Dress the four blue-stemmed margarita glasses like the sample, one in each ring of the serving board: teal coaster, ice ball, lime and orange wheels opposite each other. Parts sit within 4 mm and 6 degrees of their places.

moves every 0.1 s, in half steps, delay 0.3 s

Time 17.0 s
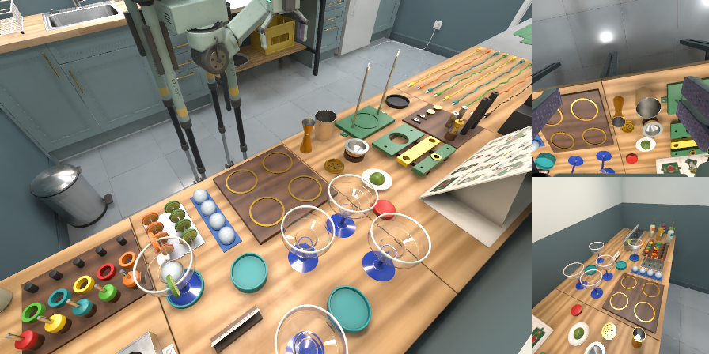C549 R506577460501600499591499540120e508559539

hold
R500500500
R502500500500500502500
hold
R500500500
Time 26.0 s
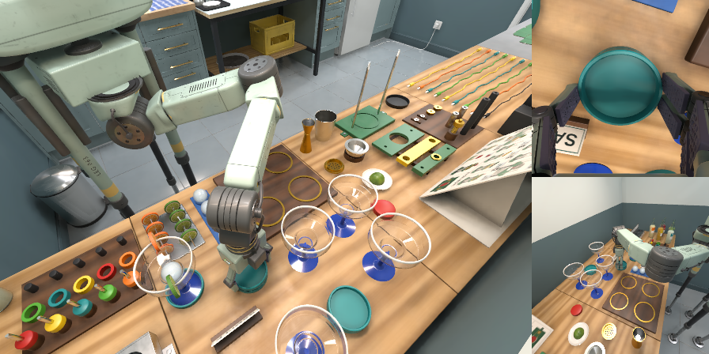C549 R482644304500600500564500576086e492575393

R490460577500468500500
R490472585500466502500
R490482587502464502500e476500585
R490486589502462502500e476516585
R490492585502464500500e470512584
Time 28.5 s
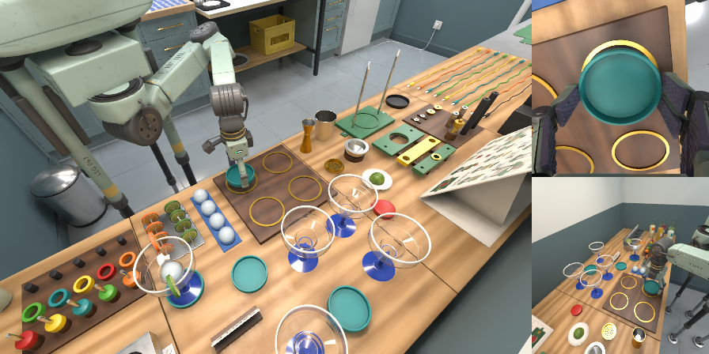C549 R473638376500600500466500594086e449576463

R500518500
R500512500
hold
hold
R500500500500500500517
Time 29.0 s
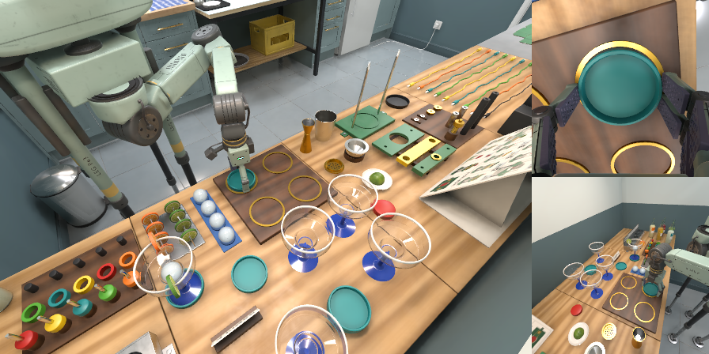C549 R473644376500600500466500594086e449577463

hold
hold
hold
hold
hold
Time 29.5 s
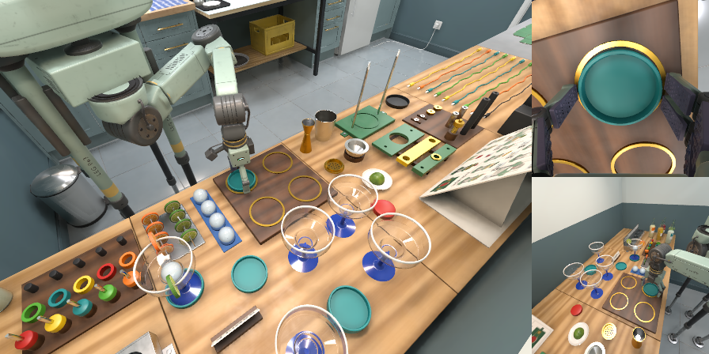C549 R473644376500600500466500594097e450578463

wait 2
R500480496500498500500
R501460488500496500500
R504446470500490498500
R505446448500484500500
R510454423500476500500
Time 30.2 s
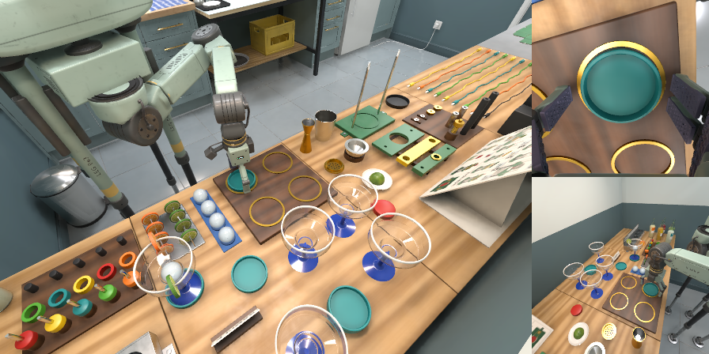C549 R473641375500600500465500594103e450577463

R511466407500472500500e580468420
R511480401500470500500e586490412
R511490395498468500500e581494404
R513498395498468500500e575506402
R513500397498468500500e565508403
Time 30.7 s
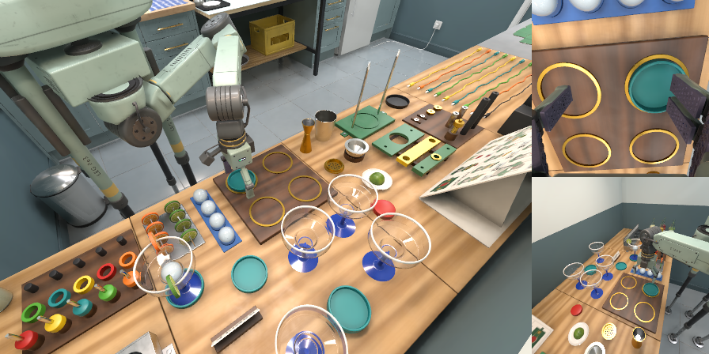C549 R475630360500600501451499587103e462567450

R513504397498468500500e553500399
R513508397500468498500e543492398
R513512397500468498500e545520398
R513518399498468498500e537526402
R511528407498470498500e525518409
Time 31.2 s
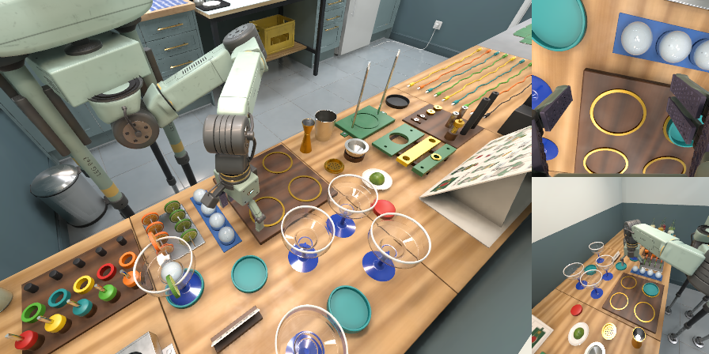C549 R479629330499600501426499567103e481567423

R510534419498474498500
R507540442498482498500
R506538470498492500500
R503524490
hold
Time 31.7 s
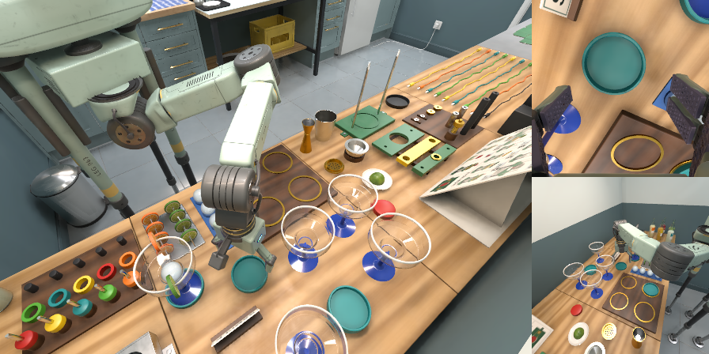C549 R482636306500600501411500545103e490571398

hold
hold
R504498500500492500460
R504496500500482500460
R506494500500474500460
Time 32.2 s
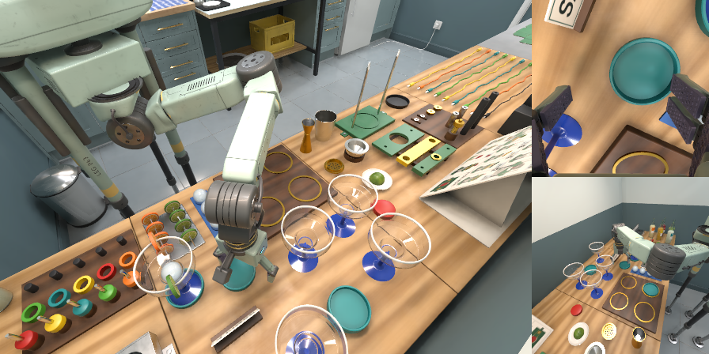C549 R482640304500600500410500543103e491573394

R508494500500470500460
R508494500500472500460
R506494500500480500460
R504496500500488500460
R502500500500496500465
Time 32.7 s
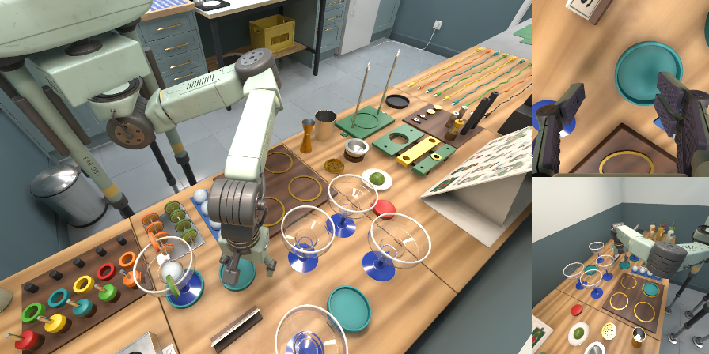C549 R484639304500600500403500525075e491571394

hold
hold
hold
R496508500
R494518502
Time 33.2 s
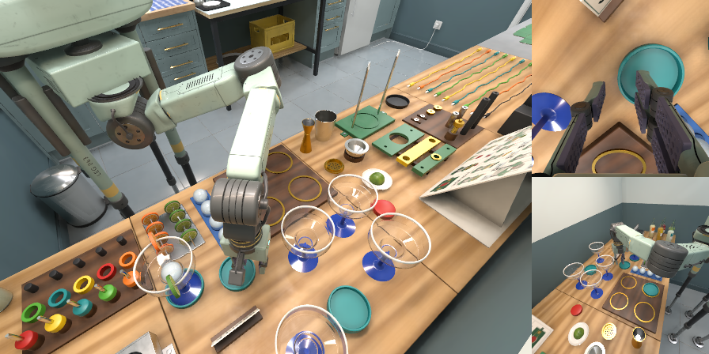C549 R484639304500600500402500518029e491571394

R496528500
R500532500
R500528500
R500522500
hold
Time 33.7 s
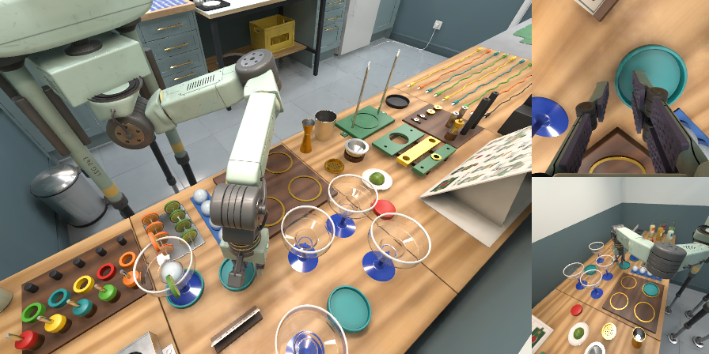C549 R484643304500600500402500518026e491572394

hold
hold
hold
R500500500500500498483
hold
hold
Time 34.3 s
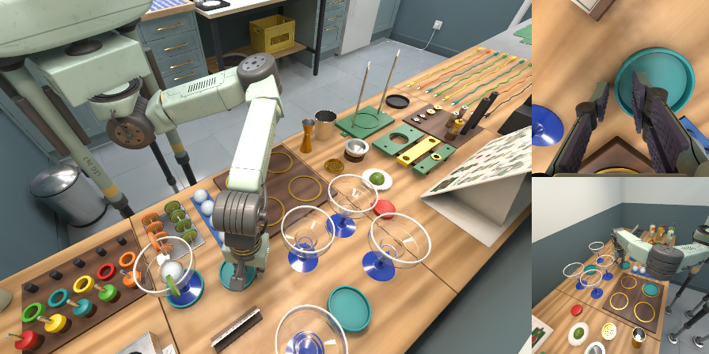C549 R484646304500600500402500518026e492574393

hold
hold
hold
R500500500500500502497
R500498500
R500494502
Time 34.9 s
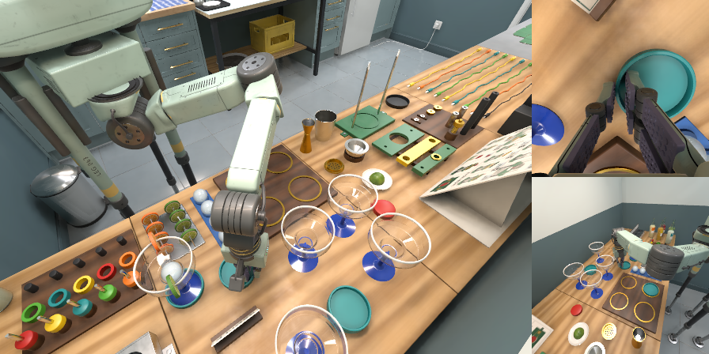C549 R484646304501600500402501518011e492574393

R500476502
R502456506500496500500
R509436524500488500500
R516426545500480500500
R521436565500472500500e485486569
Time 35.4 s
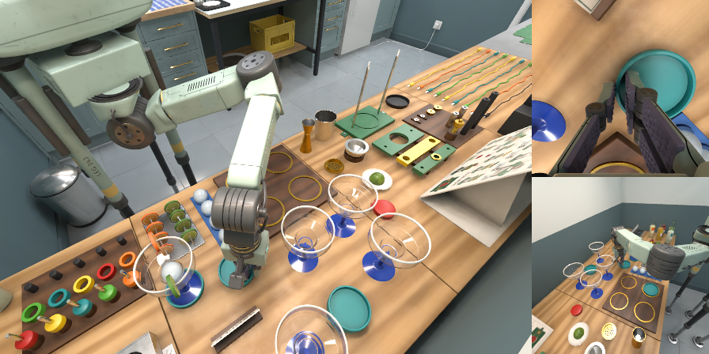C549 R484643304500600500402500518011e491573394

R526452577500464500500e488508579
R530468581500462500500e484508581
R530478583502462500500
R530486583502462502500
R530492583502460502500
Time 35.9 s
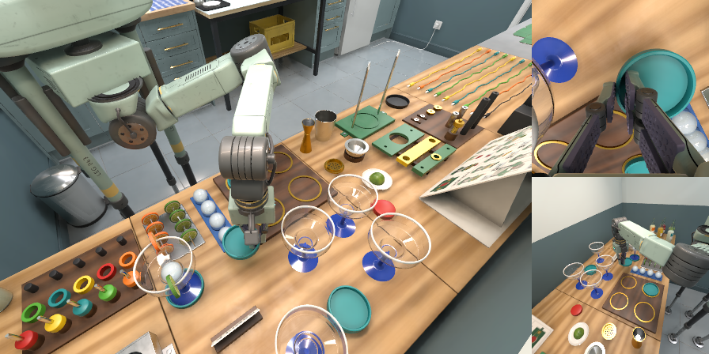C549 R488628317500600499400500498011e488568407

R530498583500460500500
R528508581500462500500
R526522577502466500500
R523536565502470500500
R516544541500480500500
